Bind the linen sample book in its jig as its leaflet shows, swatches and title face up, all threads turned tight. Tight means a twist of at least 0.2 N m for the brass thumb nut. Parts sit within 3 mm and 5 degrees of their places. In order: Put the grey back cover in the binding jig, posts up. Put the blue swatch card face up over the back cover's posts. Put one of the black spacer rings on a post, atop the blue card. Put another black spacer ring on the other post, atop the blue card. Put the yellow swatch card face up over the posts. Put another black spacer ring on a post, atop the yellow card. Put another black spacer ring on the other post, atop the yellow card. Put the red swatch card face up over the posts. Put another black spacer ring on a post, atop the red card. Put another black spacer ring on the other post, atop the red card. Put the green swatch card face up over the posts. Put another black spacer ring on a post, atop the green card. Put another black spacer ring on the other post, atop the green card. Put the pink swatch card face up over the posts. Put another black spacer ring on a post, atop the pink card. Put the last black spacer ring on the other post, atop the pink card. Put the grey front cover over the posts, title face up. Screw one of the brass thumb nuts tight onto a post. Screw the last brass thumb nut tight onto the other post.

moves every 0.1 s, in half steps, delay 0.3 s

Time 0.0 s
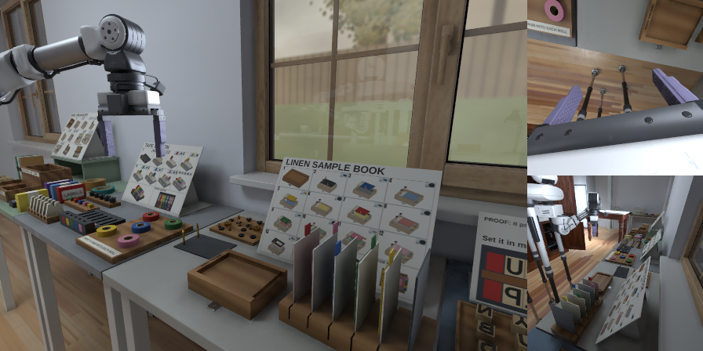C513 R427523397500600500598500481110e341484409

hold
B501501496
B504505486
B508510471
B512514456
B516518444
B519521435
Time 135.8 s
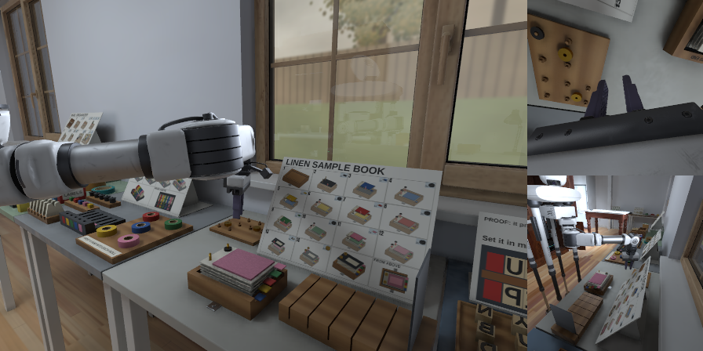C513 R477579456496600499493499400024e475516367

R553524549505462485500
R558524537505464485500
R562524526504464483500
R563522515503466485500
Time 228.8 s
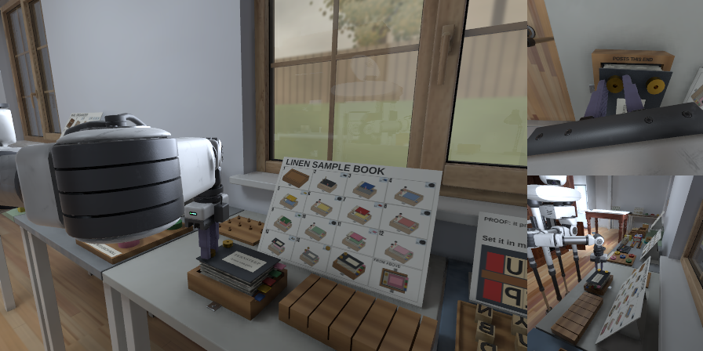C513 R465581398499600499535501594025e467516307

hold
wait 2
R499478498500498500537
R495454497500496500500
R479434484499486498500
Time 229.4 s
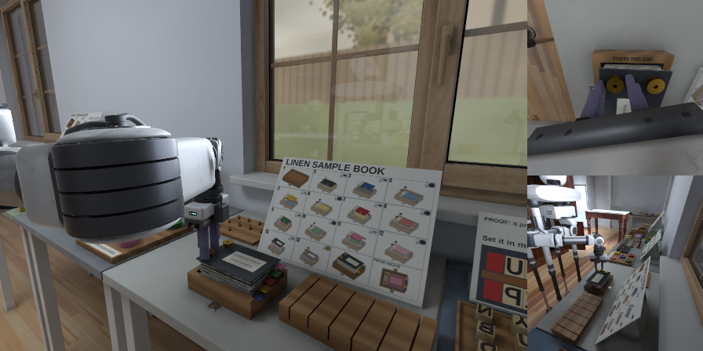C513 R465581398499600499536501593033e467516307

R462426472500474500500
R450422464500466500500e476474466
R449422462500464500500e474476467
R449424462500464500500e474478470
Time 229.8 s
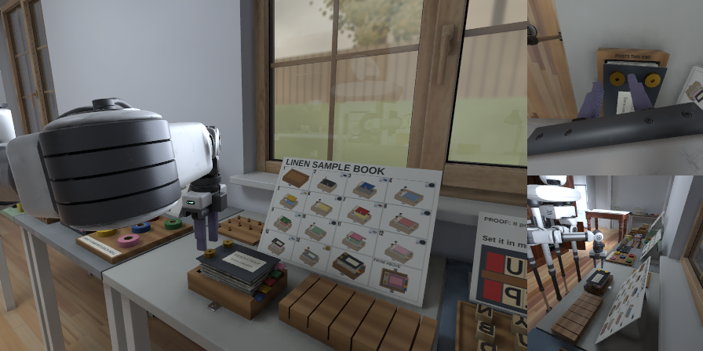C513 R462571396500600499529501596053e464510304

R452428465498466501500e478480474
R460442471498472501500e484486482
R472458479498480501500e490490488
R485478489
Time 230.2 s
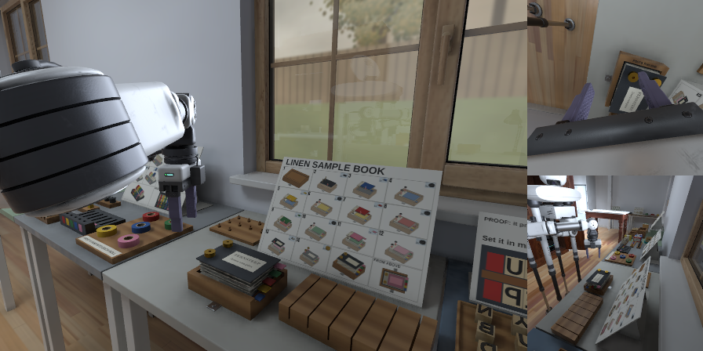C513 R450553387500600500502500600070e459505298

hold
R500500500
R500500500500500500500
hold
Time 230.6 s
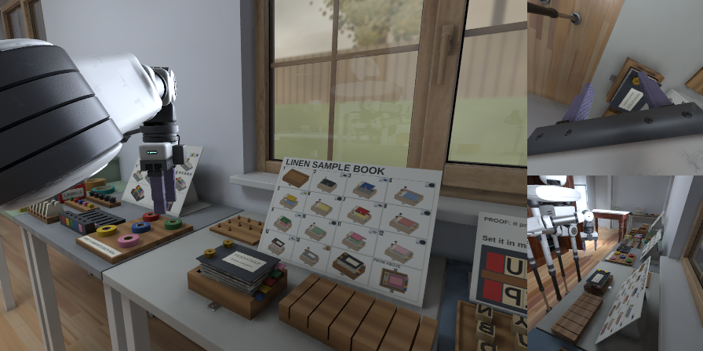C513 R447547385500600499493501600070e458504296

hold
hold
hold
hold
hold
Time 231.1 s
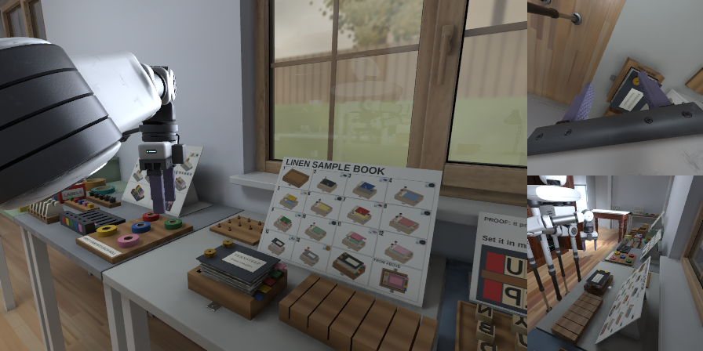C513 R447547384500600499493501600070e458504296

hold
hold
hold
hold
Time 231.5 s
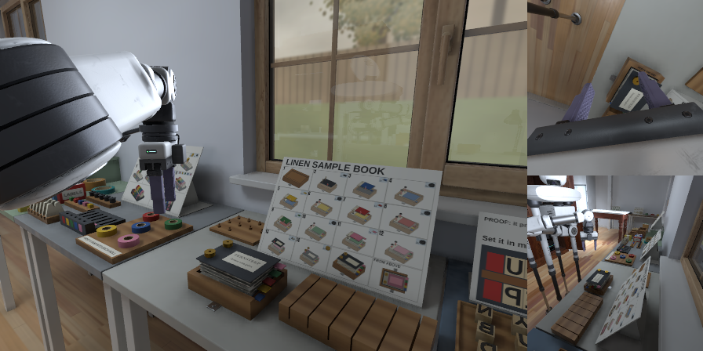C513 R447547385500600499493501600070e458504296

hold
hold
hold
hold
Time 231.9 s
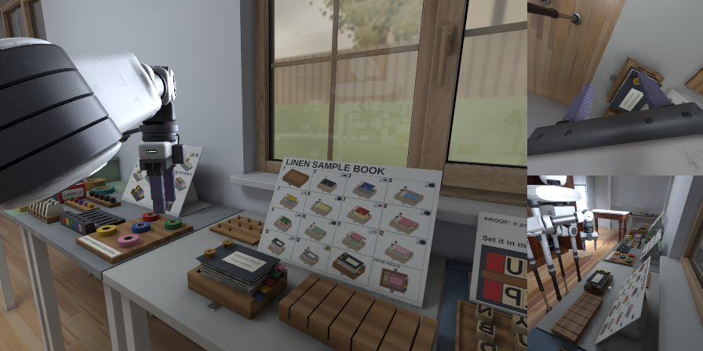C513 R447547385500600499493501600070e458504296

done
